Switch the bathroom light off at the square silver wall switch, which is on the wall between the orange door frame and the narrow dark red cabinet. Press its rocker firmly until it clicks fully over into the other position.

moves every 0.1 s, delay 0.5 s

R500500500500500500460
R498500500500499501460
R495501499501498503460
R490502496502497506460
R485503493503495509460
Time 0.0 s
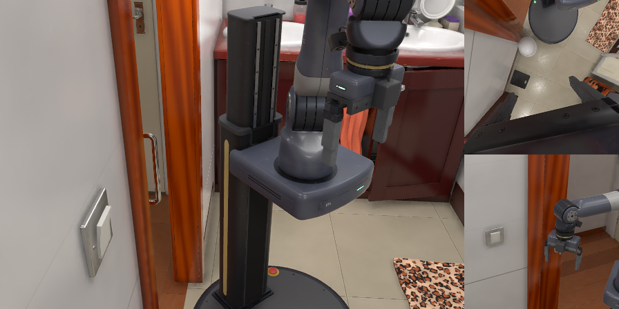C530 R548590403500600500579500561110e551528487

R480504491504493512460
R477505489505492515460
R476504488505491516460
R476504488505491516460
R475504488506491516460
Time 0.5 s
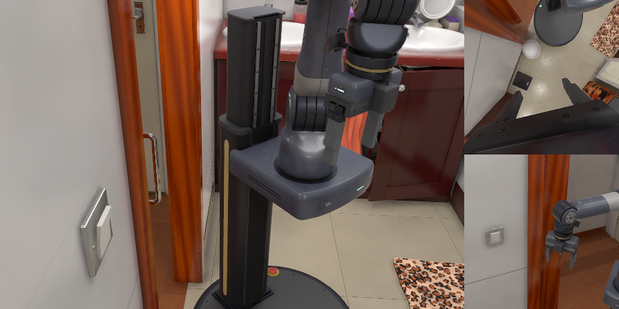C530 R544591401491600503576505565074e551528483

R475504488506491516462
R476504487505491516500
R476504487505491516500
R476503487505491516500
R476503487505491516500
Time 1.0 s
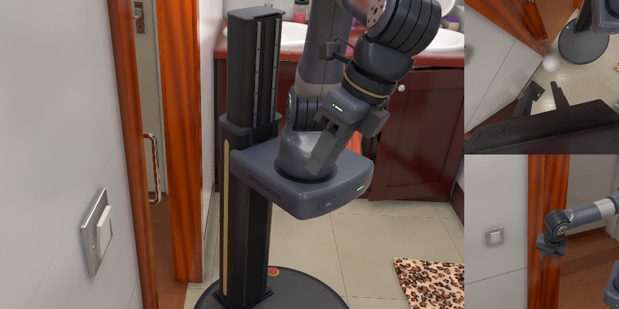C530 R531594395462592510561517578029e552532473

R476503487505491516500
R476502487505491516500
R476502487505491516500
R476502487505491516500
R477502487505491516500
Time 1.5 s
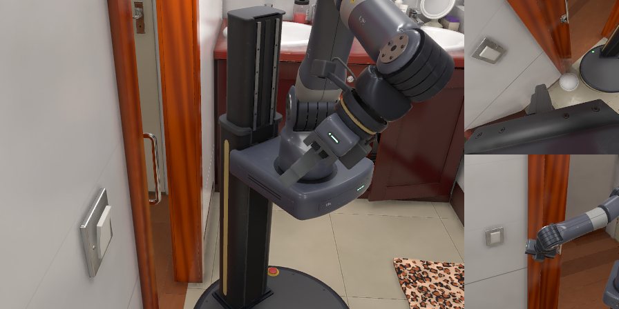C530 R517596387435575510540523589000e553535464

R477502487505491516500
R477502487505491516500
R477501487505491515500
R477501488506491515500
R477501489505490516500
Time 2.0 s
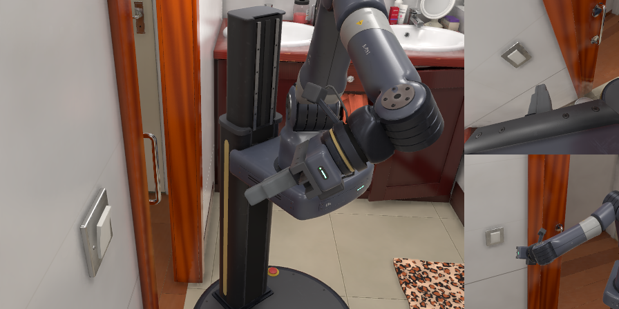C530 R504597380414552504517522596000e553539457

R478501489505491516500
R477500490505491515500
R479500491505492514500
R483499493504493512500
R488500495503495509500
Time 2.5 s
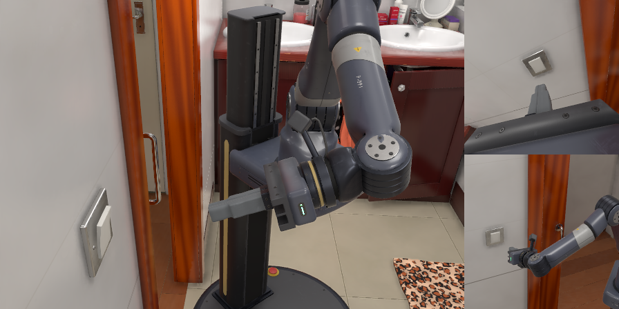C530 R491598373403524492495513599000e551543451

R492499498501497505500
R496499500500498503500
hold
hold
hold
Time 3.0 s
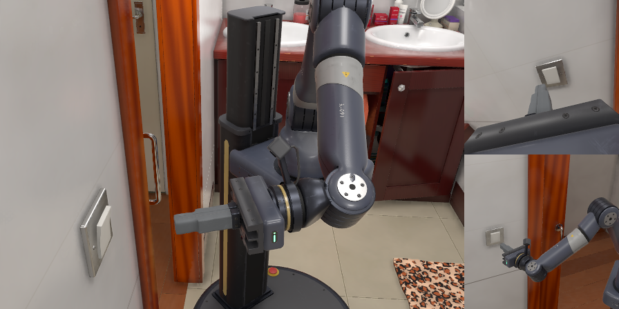C530 R481598368402502480480501598000e546546447

hold
hold
R500499502
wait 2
R499499501
R495499501
R489500501
R480501500
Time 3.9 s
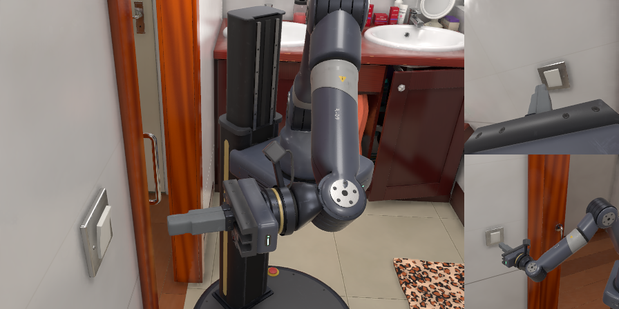C530 R480598368402500478478500598000e546546447

R474501500
R472500501
R473500501
R478500502
R484500502
